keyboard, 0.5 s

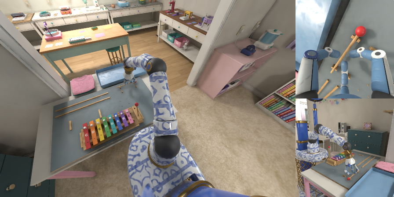R -180 666 691, -17 96 21, 44 26 -86, 26, tips 0 -21 132, 18 10 132, -18 10 132. Base. Camera 720, 0 80 60, 100 0 0

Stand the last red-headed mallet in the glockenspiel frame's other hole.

> f22
